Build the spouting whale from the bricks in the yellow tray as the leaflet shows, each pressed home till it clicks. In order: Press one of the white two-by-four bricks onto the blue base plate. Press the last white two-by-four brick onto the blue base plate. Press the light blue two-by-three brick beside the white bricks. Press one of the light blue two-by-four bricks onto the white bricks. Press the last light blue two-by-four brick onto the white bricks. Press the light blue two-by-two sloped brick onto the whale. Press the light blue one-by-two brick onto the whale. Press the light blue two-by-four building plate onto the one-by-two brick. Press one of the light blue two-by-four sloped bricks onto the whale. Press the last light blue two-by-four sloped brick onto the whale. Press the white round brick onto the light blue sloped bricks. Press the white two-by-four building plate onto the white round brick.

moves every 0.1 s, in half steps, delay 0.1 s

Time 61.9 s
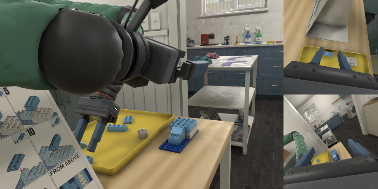C514 R514510359555512583576533445110e366470278 L458567387465576445416500554047e484481536

hold
hold
L503506502500498500500
L507518504
L505528503500498500500
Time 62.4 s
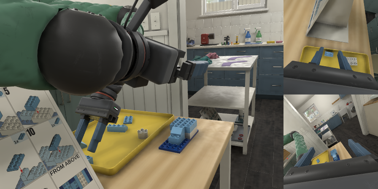C514 R514510359555512583576533445110e366470278 L459568387465576445416500554047e484481535

L501532503
L497524501
L497512501500500500460
L499502502500500500460
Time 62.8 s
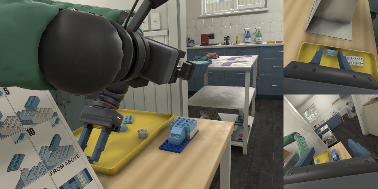C514 R514511359555512583576533445110e366470278 L459574387465576445415500553047e484486535

L498498503498500499460
L499496502498500499469
L499494502
L499478502
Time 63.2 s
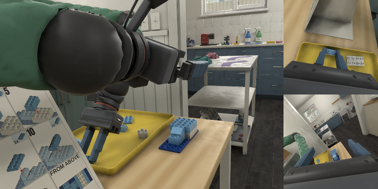C514 R514510359555512583576533445110e366470278 L459575387465576444415500553031e483486535

L504460505
L527444513e503478511
L554438523
L587444533500498500500
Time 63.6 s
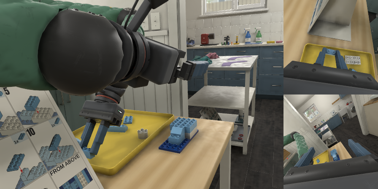C514 R514511359555512583576533445110e366470278 L462568388465576444415500553031e484482537

L612458543
L625470548
L622480544
L624488545500498500500e497518505
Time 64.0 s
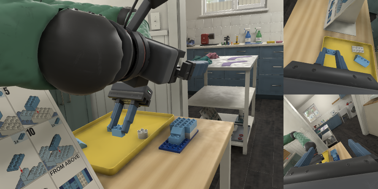C514 R514510359555512583576533444110e366470278 L483559396466576444415500553031e483481546

L618496544
L608502541
L586512532
L559516523501498498500
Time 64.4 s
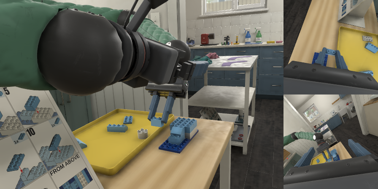C514 R514511359555512583576533444110e366470278 L509558404466575444415499552031e482484550

L535518516
L512510507
hold
hold
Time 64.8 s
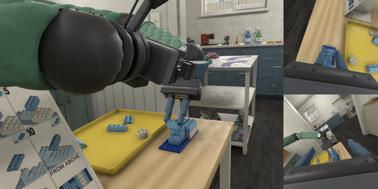C514 R514511359555512583576533445110e366470278 L518562408466576444414500551031e482487549

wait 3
L499496502
hold
L497496501
L497496501
hold
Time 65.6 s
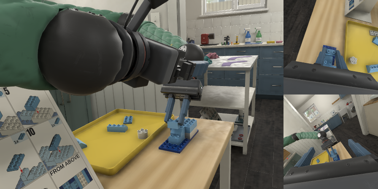C514 R514511359555512583576533445110e366470278 L518562407467576444414500551031e482487549

hold
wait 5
L499512502
L499526502
L498528503
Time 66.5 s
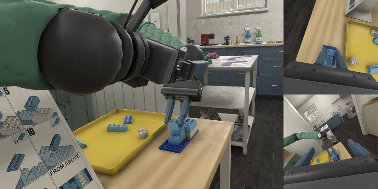C514 R514510359555512583576533445110e366470278 L518564407466576444414500551031e482487548

L501518505
L500508504
L498502503
L499500502
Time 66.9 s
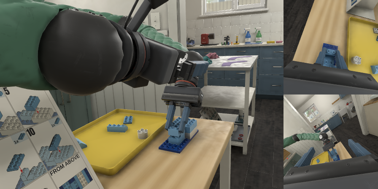C514 R514511359555512583576533445110e366470278 L518568408466576444414500551031e481490548

L499502502
L499508502
L496512502
L496514502501500498500
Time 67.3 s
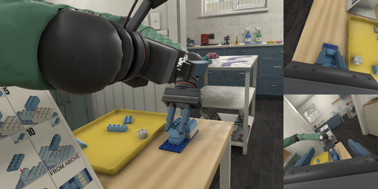C514 R514510359555512583576533445110e366470278 L518569408466576444414500551031e481491548

L497514501
L497514501504500498500
hold
hold
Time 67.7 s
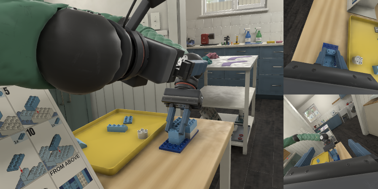C514 R514510359555512583576533445110e366470278 L518569408466576444414499551031e481492547

hold
L496508502499500497500
L496500502498500499513
hold
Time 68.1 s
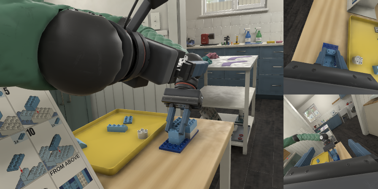C514 R514511359555512583576533445110e366470279 L518569408466576444414500551031e481492547

L497500501
hold
L496490502
L495476504e503488490
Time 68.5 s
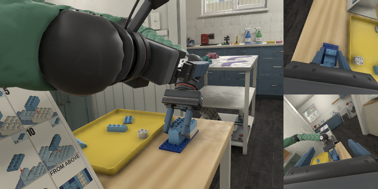C514 R514511359555512583576533444110e366470278 L518570407466576444414500551044e481492547

L493460512
L476458537500496500500
L454468566500488500503
L439478592500480500500
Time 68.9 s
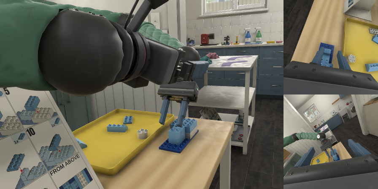C514 R514511359555512583576533445110e366470278 L515563412468576443413500549044e481487553

L429486605500472500500
L424496609502466501500
L423500608502464501500e462456608
L425506607503464499500
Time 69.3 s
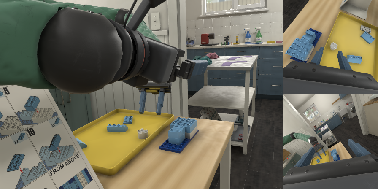C514 R514510359555512583576533444110e365470278 L500562433481576438404500529047e475479579

L429510605503466499500
L434516596502472501500
L443516580501478503500
L459518557500486500500
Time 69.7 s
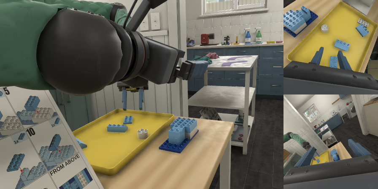C514 R514510359555512583576533445110e366470278 L486564454496577436400500507047e465469599

L476516532500492500500e489506515
L488510516e499502502
hold
hold
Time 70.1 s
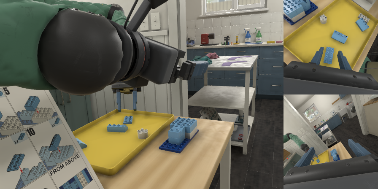C514 R514510359555512583576533445110e366470278 L482567460499577436400500501047e461469607

hold
hold
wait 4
L497508501
L497518501
